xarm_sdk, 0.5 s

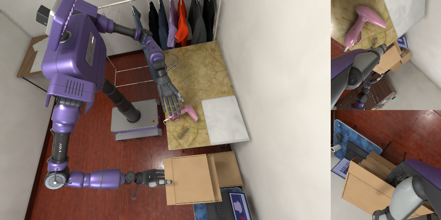R 492 -851 756, 100 -9 0, 0 0 -100, 101, tips 26 18 218, 36 145 219, 7 145 219, -22 146 212, -48 149 191. L 612 -333 1128, 6 -96 26, -13 25 96, 51, tips 97 -182 130, 47 -251 170, 8 -269 179, -31 -254 170, -70 -215 149. Camera 677 -836 2111, -11 42 -90, 98 -9 -16
right.set_servo_cartesian([491.8, -850.5, 756.4, -90.0, -0.1, -95.2])
right.set_gripper_position(509)
right.move_thumb(26.0, 18.3, 218.0)
right.move_index(36.3, 145.1, 219.4)
right.move_middle(7.2, 145.0, 219.4)
right.move_ring(-21.8, 145.8, 212.4)
right.move_little(-48.1, 149.2, 191.4)
left.set_servo_cartesian([611.5, -332.9, 1127.7, 74.9, -6.1, 5.2])
left.set_gripper_position(260)
left.move_thumb(97.4, -181.9, 129.8)
left.move_index(46.7, -250.6, 169.9)
left.move_middle(7.5, -268.6, 178.6)
left.move_ring(-31.1, -253.8, 170.1)
left.move_little(-70.2, -214.6, 149.2)

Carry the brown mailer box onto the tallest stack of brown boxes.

right.set_servo_cartesian([543.3, -851.7, 757.4, -90.1, 0.0, -95.9])
right.set_gripper_position(512)
right.move_thumb(26.0, 17.9, 218.0)
right.move_index(36.3, 145.3, 219.4)
right.move_middle(7.2, 145.4, 219.6)
right.move_ring(-21.8, 145.9, 212.5)
left.set_servo_cartesian([611.5, -333.1, 1127.7, 74.9, -6.2, 5.2])
left.set_gripper_position(258)
left.move_thumb(97.3, -182.0, 129.8)
left.move_middle(7.6, -267.9, 178.2)
